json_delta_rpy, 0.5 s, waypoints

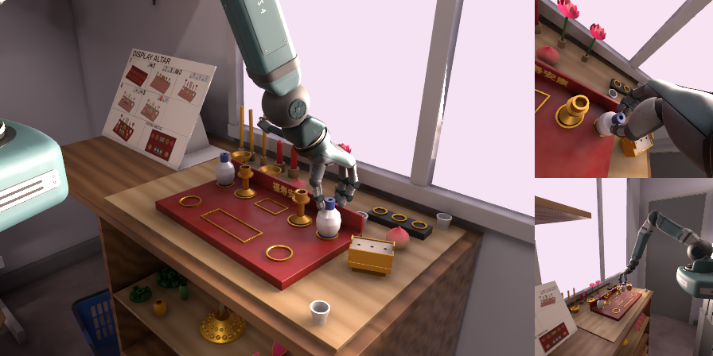R 538 -290 107, 0 1 -100, 84 -55 0, 27, tips 15 26 125, 24 69 125, 7 67 125. Base. Camera -196 -553 509, 80 43 -42, 48 -88 1

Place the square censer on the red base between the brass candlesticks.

{"arm": {"position": {"x": 0.0, "y": 0.0, "z": 12.0}, "grip": 0.32, "thumb": {"thumb_x": 0.0, "thumb_y": -2.6, "thumb_z": -0.1}, "index": {"index_x": 0.0, "index_y": 0.5, "index_z": 0.0}, "middle": {"middle_x": 0.0, "middle_y": 2.5, "middle_z": 0.0}}, "base": {"forward": 0.1, "left": 0.0, "turn_left": 0.1}}
